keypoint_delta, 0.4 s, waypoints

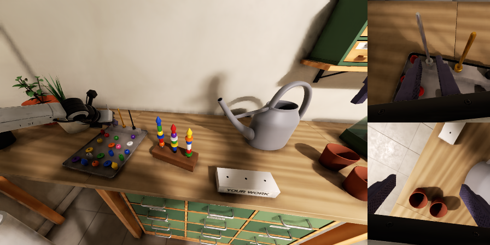R 418 115 192, 0 100 0, -24 0 97, 128. L -382 379 535, -9 71 70, 99 0 13, 28. Base. Head 6 35. Camera 442, 0 57 82, 100 0 0

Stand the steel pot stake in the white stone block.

R500500500502500500499500499 L500510515501500499501500500 B500500500
